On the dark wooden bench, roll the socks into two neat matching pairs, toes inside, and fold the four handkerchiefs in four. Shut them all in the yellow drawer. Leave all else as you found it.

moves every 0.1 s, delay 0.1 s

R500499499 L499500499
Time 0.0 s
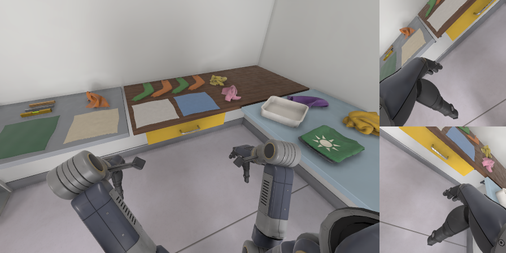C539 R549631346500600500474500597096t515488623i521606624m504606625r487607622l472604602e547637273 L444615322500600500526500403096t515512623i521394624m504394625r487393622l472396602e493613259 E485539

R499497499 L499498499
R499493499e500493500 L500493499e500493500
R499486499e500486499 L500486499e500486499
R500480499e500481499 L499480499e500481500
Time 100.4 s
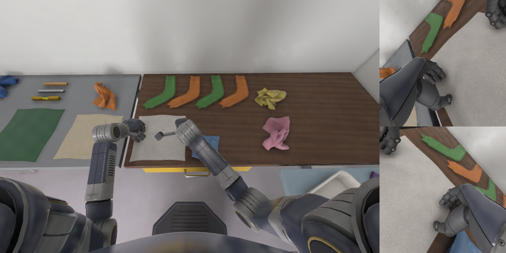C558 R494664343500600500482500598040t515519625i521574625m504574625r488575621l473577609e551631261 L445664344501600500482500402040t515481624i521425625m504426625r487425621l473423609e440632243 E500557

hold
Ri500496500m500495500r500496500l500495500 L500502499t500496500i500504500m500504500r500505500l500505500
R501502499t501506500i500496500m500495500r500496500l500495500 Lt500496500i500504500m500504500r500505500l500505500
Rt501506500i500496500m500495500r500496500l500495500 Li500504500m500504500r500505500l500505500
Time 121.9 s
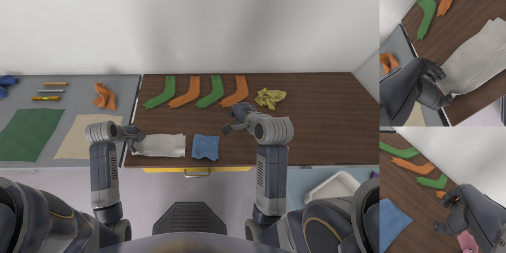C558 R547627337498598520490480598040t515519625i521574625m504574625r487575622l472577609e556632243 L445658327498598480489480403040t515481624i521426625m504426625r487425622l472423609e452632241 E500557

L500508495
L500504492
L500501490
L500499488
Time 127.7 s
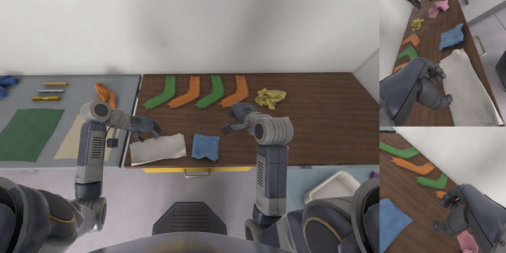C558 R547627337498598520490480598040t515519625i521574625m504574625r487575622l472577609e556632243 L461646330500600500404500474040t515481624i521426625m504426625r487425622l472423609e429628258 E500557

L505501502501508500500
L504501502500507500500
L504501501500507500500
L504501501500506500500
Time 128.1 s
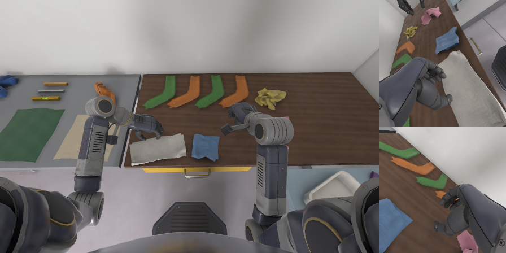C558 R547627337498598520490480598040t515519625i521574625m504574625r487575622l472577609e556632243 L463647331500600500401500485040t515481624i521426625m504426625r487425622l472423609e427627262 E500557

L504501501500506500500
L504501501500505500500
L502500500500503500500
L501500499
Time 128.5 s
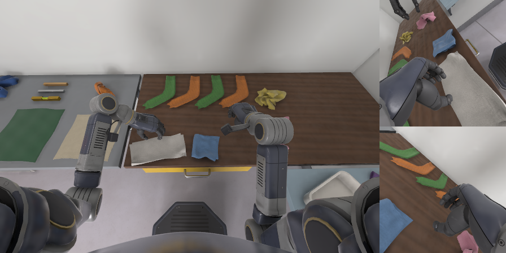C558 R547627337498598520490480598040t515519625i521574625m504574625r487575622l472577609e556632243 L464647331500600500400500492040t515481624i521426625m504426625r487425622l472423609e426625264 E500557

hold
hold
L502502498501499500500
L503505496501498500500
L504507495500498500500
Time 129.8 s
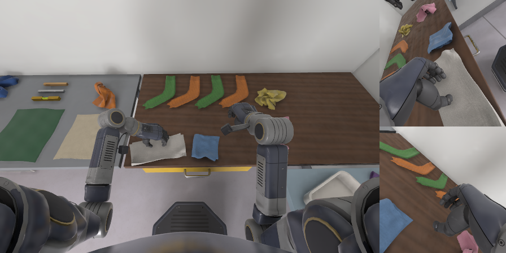C558 R547627337498598520490480598040t515519625i521574625m504574625r487575622l472577609e556632243 L467660328500600501402500482040t515481624i521426625m504426625r487425622l472423609e434630254 E500557

L500507499
L500506499
L500504499
L500502499
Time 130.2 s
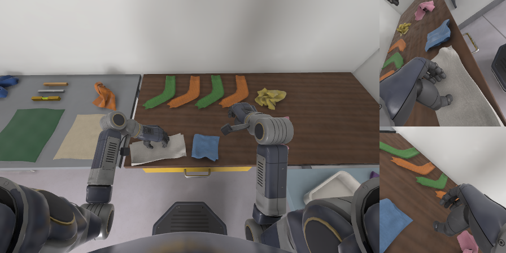C558 R547627337498598520490480598040t515519625i521574625m504574625r487575622l472577609e556632243 L467663328500600501402500482040t515481624i521426625m504426625r487425622l472423609e435630253 E500557

hold
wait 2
L500500499
L500501499
L500502499
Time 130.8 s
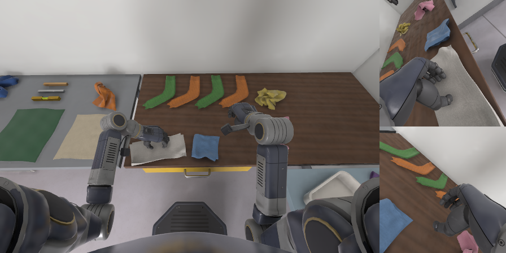C558 R547627337498598520490480598040t515519625i521574625m504574625r487575622l472577609e556632243 L467663328500600501402500482040t515481624i521426625m504426625r487425622l472423609e435630253 E500557

L500503499
L500503499
L501502499
L500503499
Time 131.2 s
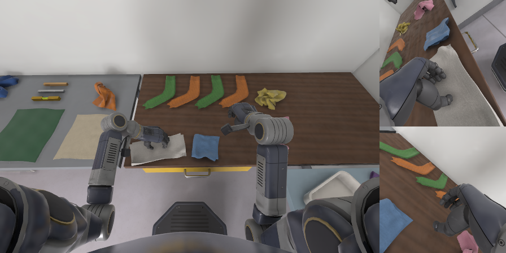C558 R547627337498598520490480598040t515519625i521574625m504574625r487575622l472577609e556632243 L467664328500600501402501482040t515481624i521426625m504426625r487425622l472423609e436631253 E500557

hold
L500502499
Li501499500
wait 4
Lt500495500i500504500m500504500r500506500l500505500
hold
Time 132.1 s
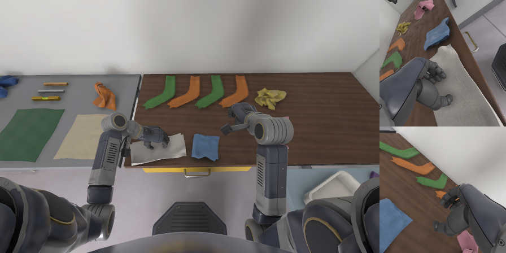C558 R547627337498598520490480598040t515519625i521574625m504574625r487575622l472577609e556632243 L467664328500600501402500482039t515481624i521426625m504427625r487426622l472424609e436631253 E500557

Li500504500m500504500r500506500l500505500
L500503499t500496500i500504500m500504500r500506500l500505500
Lt500496500i500504500m500504500r500506500l500505500
L500502499t500496500i500504500m500504500r500506500l500505500
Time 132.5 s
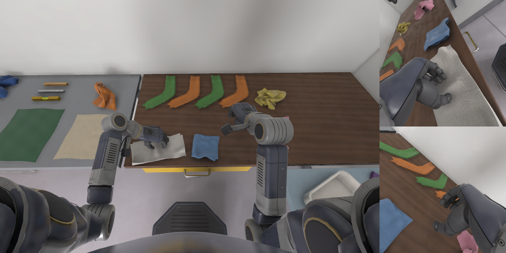C558 R547627337498598520490480598040t515519625i521574625m504574625r487575622l472577609e556632243 L467664328500600501402500482031t515477624i521430625m504432625r487435622l472431609e436631253 E500557

Lt500495500i500504500m500504500r500506500l500505500
Lt500495500i500504500m500504500r500506500l500506500
Lt500495500i500504500m500504500r500506500l500506500
Lt500494500i500504500m500504500r500506500l500506500
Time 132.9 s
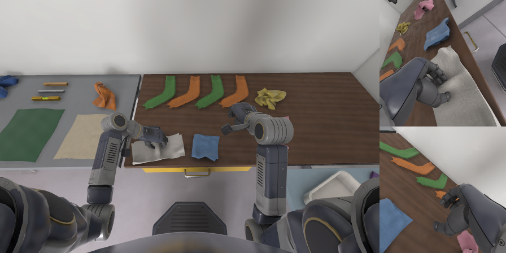C558 R547627337498598520490480598040t515519625i521574625m504574625r487575622l472577609e556632243 L467664328500600501402500482022t515473625i521434625m504437625r487442622l472438609e436631253 E500557

Lt500494500i500505500m500504500r500506500l501506500
Lt501494500i500505500m500505500r500506500l501506500
Lt501493500i500505500m500505500r500506499l500506500
Lt501493500i500505500m500505500r500505499l500506500
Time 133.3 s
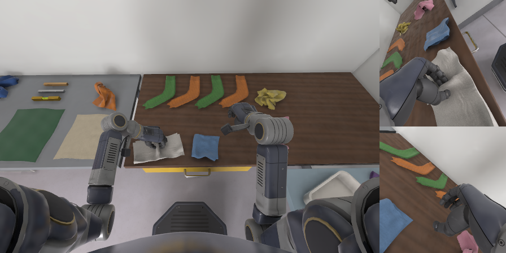C558 R547627337498598520490480598040t515519625i521574625m504574625r487575622l472577609e556632243 L467664328500600501402500482012t514468625i521440625m504442625r487450622l472446610e436631253 E500557

Lt501492499i500505500m500505500l500505500
Lt500497499i500506500m500506500
Li500507499m500506499
L500502499i500507499m500506499
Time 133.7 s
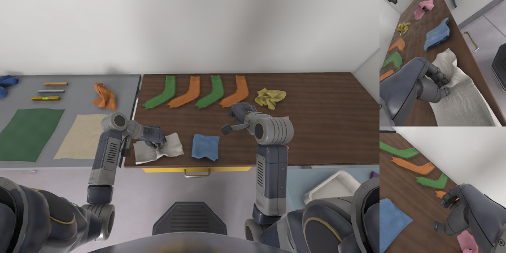C558 R547627337498598520491480598040t515519625i521574625m504574625r487575622l472577609e556632243 L468664328500600501402500482003t515465625i521446626m504448626r487453621l472451610e436631253 E500557

Li500506499m500506499
L499502499i500506499
Lt500496499i500502499m500500499
L499503499t502481494i499508497m500504498
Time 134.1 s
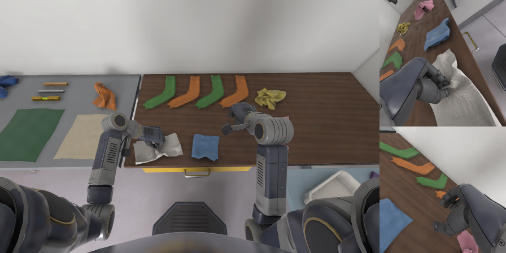C558 R547627337498598520490480598040t515519625i521574625m504574625r487575622l472577609e556632243 L468664328500600501402500482000t515466625i522450626m504451625r487453621l472451610e436631253 E500557

Lt504467486i498516493m501508496
Lt506458478i497521489m501511494
Lm501511494
Li499522489
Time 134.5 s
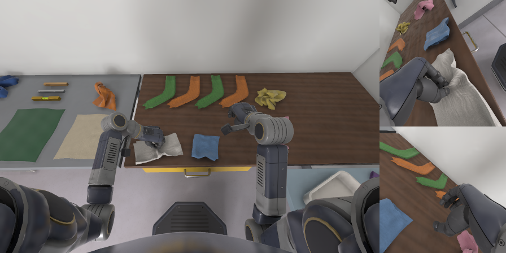C558 R547627337498598520490480598040t515519625i521574625m504574625r487575622l472577609e556632243 L467664329500600501402500482000t515463624i521449626m504451625r487453621l472451610e436631253 E500557

L501502499t505460478
Lt505460478i497524488m502512494
hold
hold
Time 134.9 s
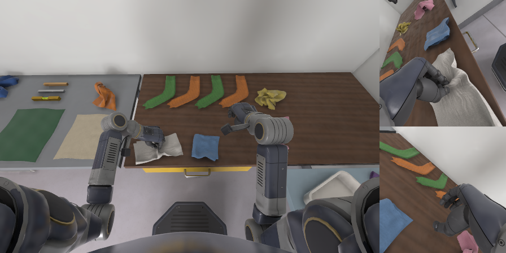C558 R547627337498598520490480598040t515519625i521574625m504574625r487575622l472577609e556632243 L467664328500600501402500482000t516462624i522448626m505451626r487453621l472451610e436630253 E500557

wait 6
L500501498
hold
L501502498m500513493
hold
hold
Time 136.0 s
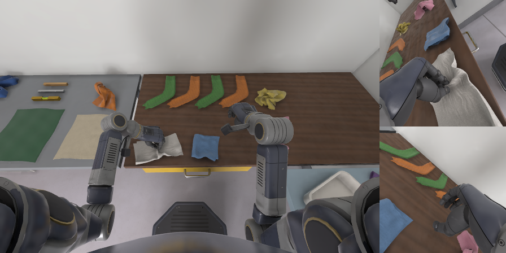C558 R547627337498598520490480598040t515519625i521574625m504574625r487575622l472577609e556632243 L467664328500600501402500482000t516462624i522448626m503452626r487453621l472451610e436631253 E500557

L500502499t505460478
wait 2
L500499499
L500496499
L500493499500500499500
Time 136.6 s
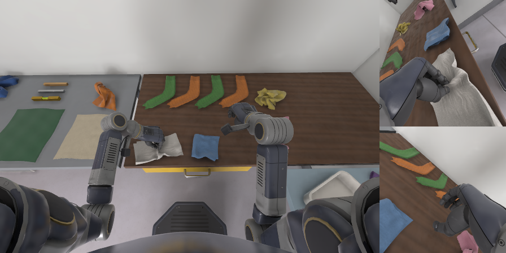C558 R547627337498598520490480598040t515519625i521574625m504574625r487575622l472577609e556632243 L467663328500600501402500482000t516461624i522448626m503452626r487453621l472451610e435630253 E500557

L500492499
L500492499500500499500
L500491499
L500490499500500499500
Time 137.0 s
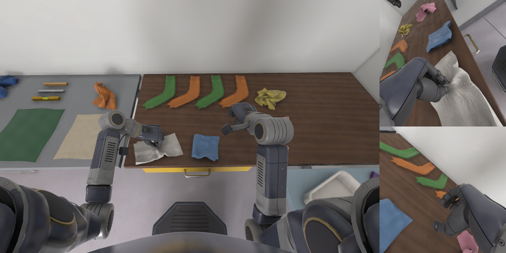C558 R547627337498598520490480598040t515519625i521574625m504574625r487575622l472577609e556632243 L467660328502600501402502482000t516461624i522448626m503453626r487453621l472451610e435630254 E500557

L500490499
L500490499500500499500
L500489499500500499500
L500488499500500499500
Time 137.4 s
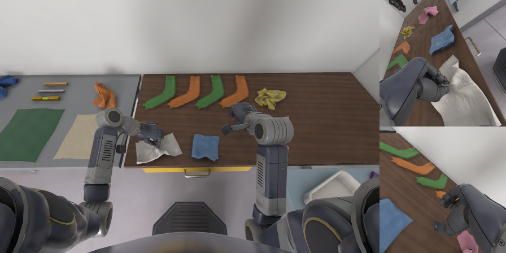C558 R547627337498598520490480598040t515519625i521574625m504574625r487575622l472577609e556632243 L467655328503600501402503482000t516461624i522448626m503453625r487453621l472451610e434630255 E500557

L500487500500499498500
L500486500500496498500
L499485500501493497500
L498483502502490497500
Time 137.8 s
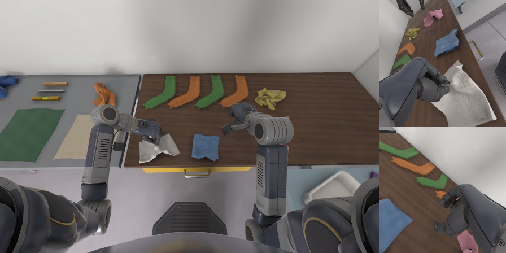C558 R547627337498598520490480598040t515519625i521574625m504574625r487575622l472577609e556632243 L467649328507600501403507477000t517460624i522448626m503453625r487453621l472451610e433630255 E500557

L497481504502489497500
L497480506502489497500
L496479508502488496500
L495478510502487496500
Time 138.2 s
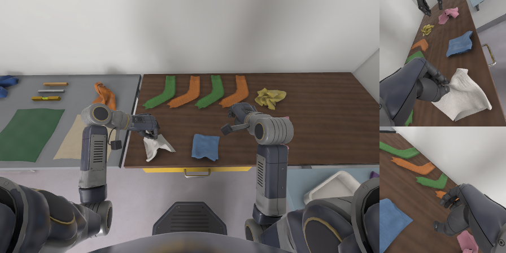C558 R547627337498598520490480598040t515519625i521574625m504574625r487575622l472577609e556632243 L466641332511599506409513461000t517460624i522448626m503453625r487453621l472451610e434630255 E500557

L494478511502487496500
L495480512502487496500
L495483513502487496500
L495486513503487496500
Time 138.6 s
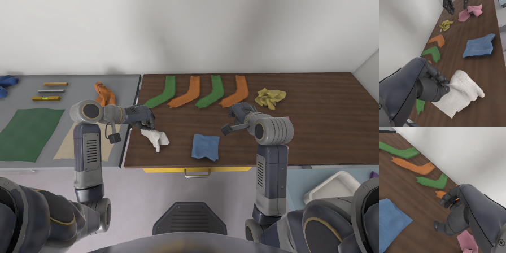C558 R547627337498598520490480598040t515519625i521574625m504574625r487575622l472577609e556632243 L464632337516598511420519444000t517460624i522448626m503453625r487453621l472451610e433629257 E500557

L495489512503487496500
L495494511502486497500
L496498511501486499500
L497499511501486500500
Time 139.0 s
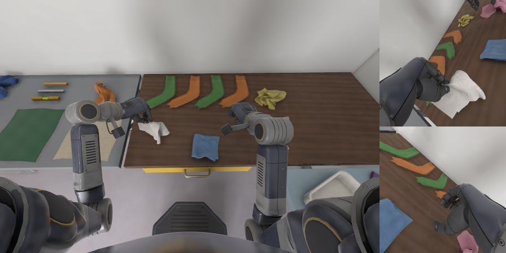C558 R547627337498598520490480598040t515519625i521574625m504574625r487575622l472577609e556632243 L462629343517597517434524429000t517460624i522447626m503453625r487453621l472451610e435630256 E500557

L498499511501486500500
L498500510500487500500
L498500510500488500500
L498500510500488500500
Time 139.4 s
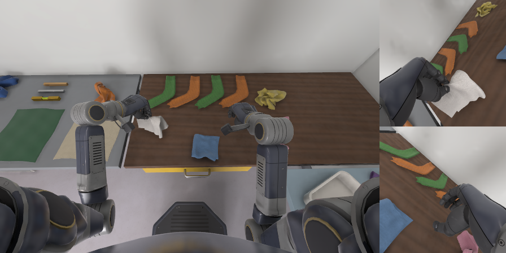C558 R547627337498598520490480598040t515519625i521574625m504574625r487575622l472577609e556632243 L460629349513597520450524417000t517460624i522447626m503453625r487453621l472451610e436630256 E500557

L498500509500488500500
L498500508501489500500
L498499508501489500500
L498500508500490500500
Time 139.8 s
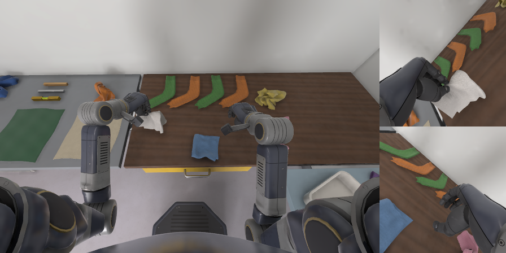C558 R547627337498598520490480598040t515519625i521574625m504574625r487575622l472577609e556632243 L459629353510597522465524410000t517460624i522447626m503453625r487453621l472451610e437630256 E500557

L498500508500491501500
L498500507500491501500e496499504
L499500507500492500500
L498500506501492500500
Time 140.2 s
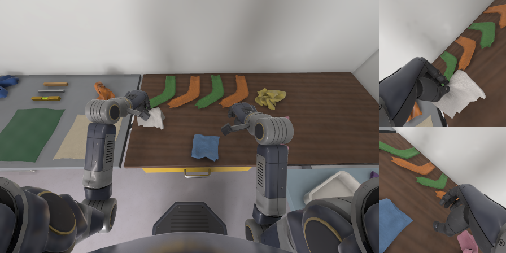C558 R547627337498598520490480598040t515519625i521574625m504574625r487575622l472577609e556632243 L458630357506597523477524406000t517460624i522447626m503453625r487453621l472451610e436630258 E500557

L499500505501493500500
L500500505500494500500
L499500505500494500500
L499500505500494500500
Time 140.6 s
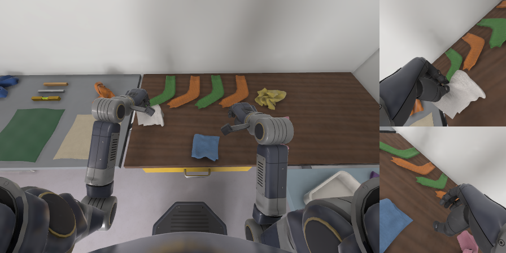C558 R547627337498598520491480598040t515519625i521574625m504574625r487575622l472577609e556632243 L458630360504597524487524404000t517460624i522447626m503453625r487453621l472451610e436630260 E500557

L499500504500495500500
L499500504500495500500
L499500503501495500500
hold
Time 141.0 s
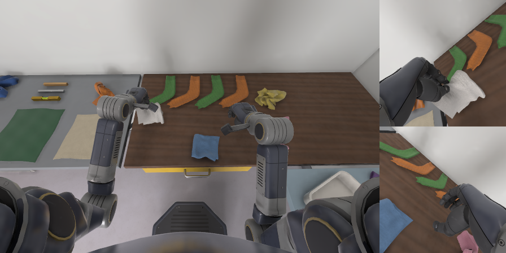C558 R547627337498598520490480598040t515519625i521574625m504574625r487575622l472577609e556632243 L457630362502597525494525403000t517460624i522447626m503453625r487453621l472451610e436629261 E500557

hold
L500499500
hold
hold
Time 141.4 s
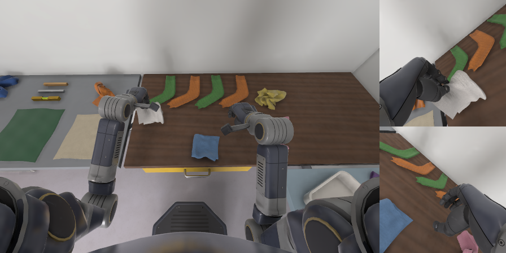C558 R547627337498598520490480598040t515519625i521574625m504574625r487575622l472577609e556632243 L457630362502597525495525403000t517460624i522447626m503453625r487453621l472451610e436629261 E500557

hold
hold
hold
hold
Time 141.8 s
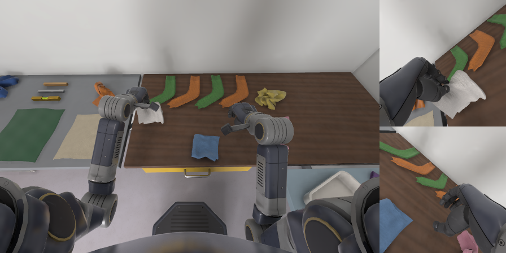C558 R547627337498598520490480598040t515519625i521574625m504574625r487575622l472577609e556632243 L457630362502597525495525403000t517460624i522447626m503453625r487453621l472451610e436629261 E500557

hold
hold
hold
hold
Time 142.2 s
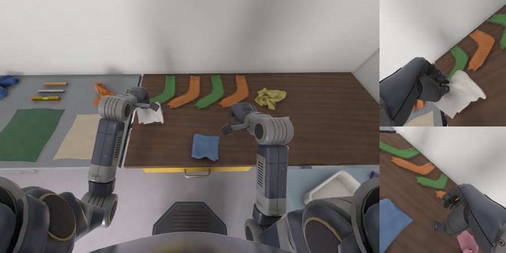C558 R547627337498598520490480598040t515519625i521574625m504574625r487575622l472577609e556632243 L457630362502597525495525403000t517460624i522447626m503453625r487453621l472451610e436629261 E500557

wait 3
L502501501500499500500
L505503503500498501500
L505505503500497501500
L505505503
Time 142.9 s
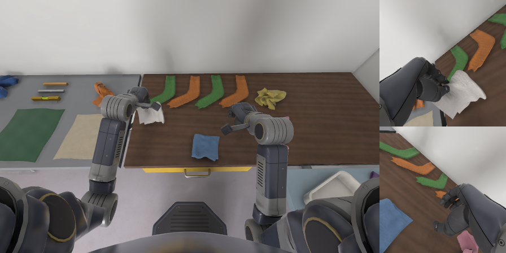C558 R547627337498598520490480598040t515519625i521574625m504574625r487575622l472577609e556632243 L458631363501597525496525403000t517460624i522447626m503453625r487453621l472451610e436629262 E500557

L504504502500498500500
L503504501500497500500
L502505499
L500505497
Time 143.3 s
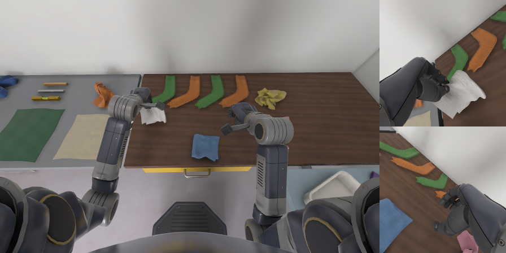C558 R547627337498598520490480598040t515519625i521574625m504574625r487575622l472577609e556632243 L460634364500597524500524403000t517460624i522447626m503453625r487453621l472451610e437629262 E500557

L499505496501500500500
L500506494502500500500
L501507492502500500500
L500507491
